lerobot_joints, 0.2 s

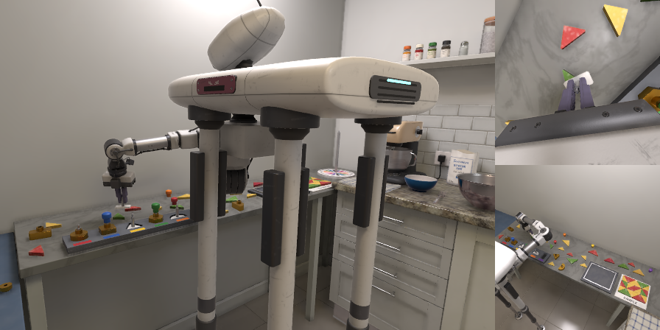R joints 27 104 -93 107 -91 90 -61, 716 187 939, 21 -15 -97, -63 -78 -1, 10. Torso joints 622. Base. Camera -514 539 1320, 76 -62 -19, -63 -78 2
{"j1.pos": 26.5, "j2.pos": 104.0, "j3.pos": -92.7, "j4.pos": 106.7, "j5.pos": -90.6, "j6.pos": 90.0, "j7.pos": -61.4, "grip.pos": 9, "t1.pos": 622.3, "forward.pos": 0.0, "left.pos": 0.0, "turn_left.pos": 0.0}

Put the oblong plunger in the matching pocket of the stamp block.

{"j1.pos": 33.4, "j2.pos": 105.1, "j3.pos": -91.9, "j4.pos": 113.9, "j5.pos": -88.7, "j6.pos": 91.2, "j7.pos": -50.6, "grip.pos": 0, "t1.pos": 622.3, "forward.pos": -0.2, "left.pos": -0.1, "turn_left.pos": 0.0}
